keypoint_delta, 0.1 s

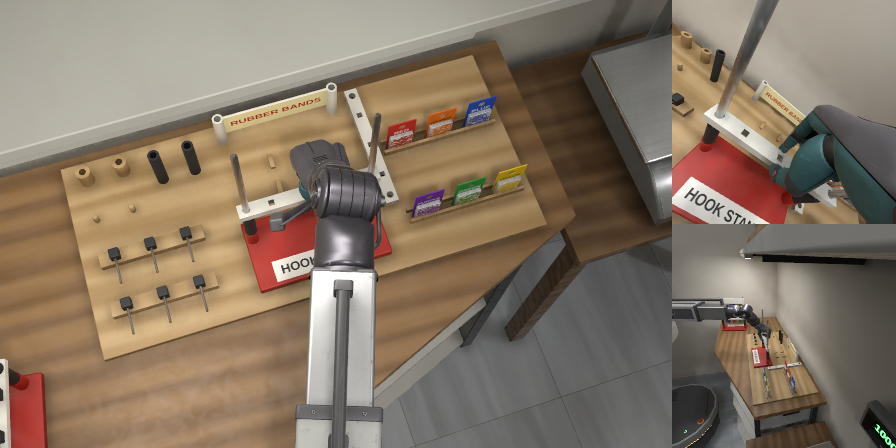R -31 1175 516, -1 100 -2, -31 2 95, 1, tips 15 32 122, 15 65 123, 7 33 70, -8 29 64, -17 31 56. Camera 1324, 1 93 37, 100 -1 0

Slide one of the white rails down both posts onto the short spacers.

R500511499499501505502500496t501510497i501491498m500500500r500500499l500500501
